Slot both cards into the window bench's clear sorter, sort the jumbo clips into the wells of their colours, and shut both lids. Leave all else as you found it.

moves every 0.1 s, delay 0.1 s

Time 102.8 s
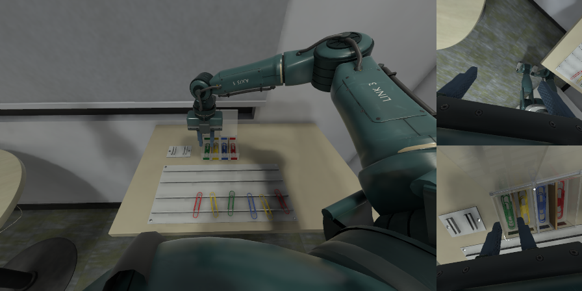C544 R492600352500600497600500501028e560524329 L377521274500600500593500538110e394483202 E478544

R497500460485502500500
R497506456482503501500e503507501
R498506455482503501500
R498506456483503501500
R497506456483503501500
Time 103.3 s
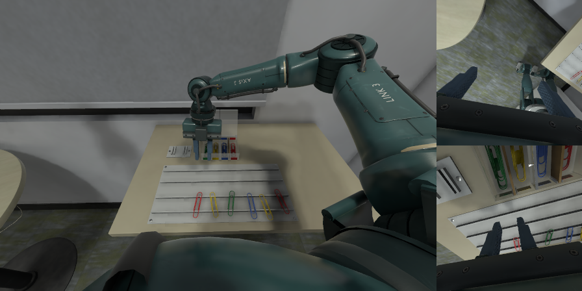C544 R490600332498596471600501496028e562527330 L377521274500600500593500538110e394484202 E478544

R497506456482503501500
R497506457482502501500
R497506459484502501500e501514501
R498505463486502500500
R499503479491502500500
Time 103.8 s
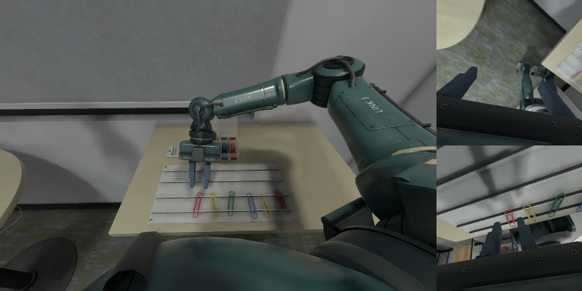C544 R489603308494582443600501490028e563535331 L377521274500600500593500538110e394484202 E478544

R499501494
hold
hold
R500508501500499500500
R499515501
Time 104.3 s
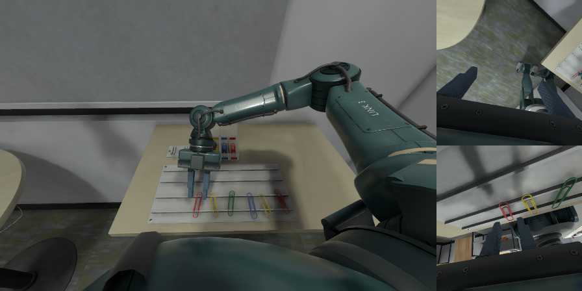C544 R488604302493577436599500489028e563538331 L377521274500600500593500538110e394483202 E478544

R499515500500499500500
R499511500
R500506500
R500502500
hold
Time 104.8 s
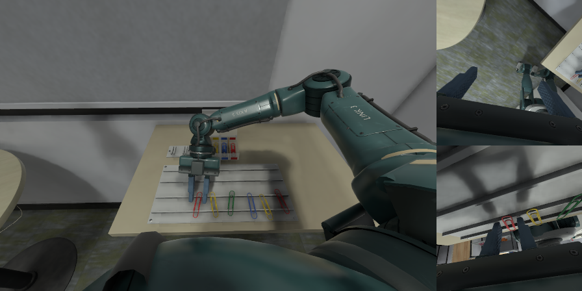C544 R488610302494577436600500490028e561541331 L377521274500600500593500538110e394483202 E478544

R500500500500500500485
hold
hold
hold
R500498501500500500497
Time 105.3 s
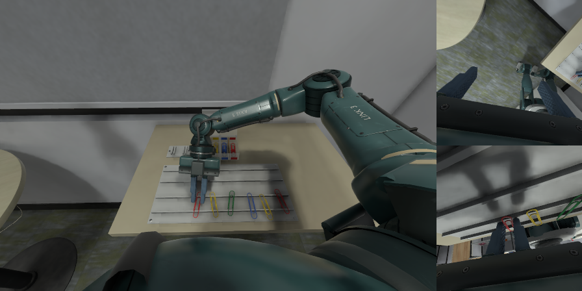C544 R488610302494577436600500490015e561541331 L377521274500600500593500538110e394483202 E478544

R501487502500500500497
R505477506501500500500
R514476517507499500500
R522481529512498499500e521474495
R527486535515498499500
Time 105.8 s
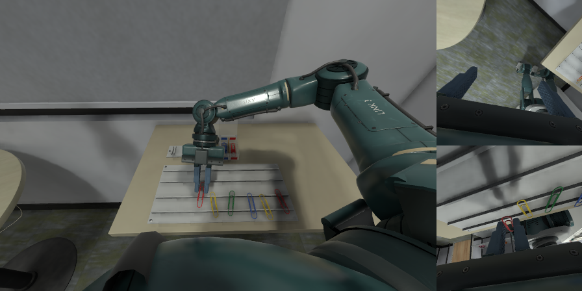C544 R492602308494581442600501491015e565536330 L377521274500600500593500538110e394483202 E478544

R528491536516497499500
R528493537516497499500
R527493537515497499500
R527493539516498499500
R525494540516498499500e518488491
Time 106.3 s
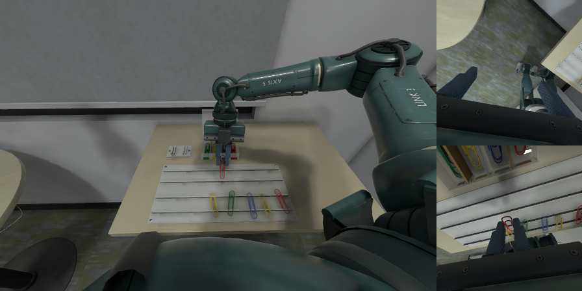C544 R507596328498595468600501496015e578527326 L377521274500600500593500538110e394483202 E478544

R521495542516497499500
R516496544516497499500
R511498542515498499500
R507499537512498499500
R503500522507499500500
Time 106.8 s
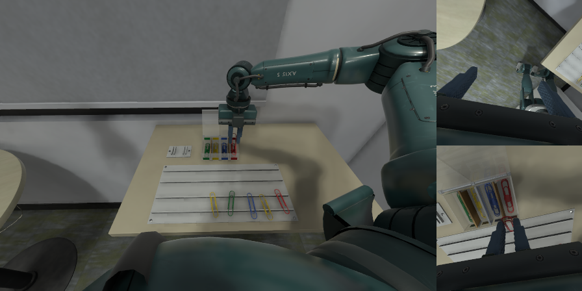C544 R517594351500600496600500501015e584524323 L377521274500600500593500538110e394484202 E478544

hold
hold
hold
R500510499
R500519498501500500500
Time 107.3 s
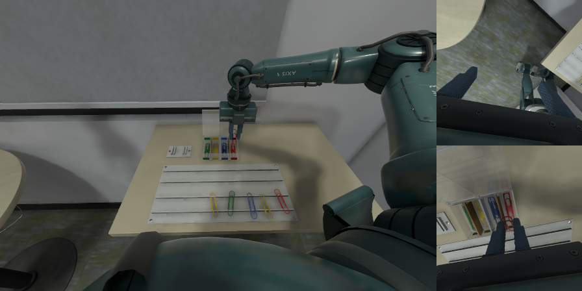C544 R518595355500600500600500501015e584524323 L377521274500600500593500538110e394484202 E478544

R500521498
R500517499500500500513
R499510500
hold
hold
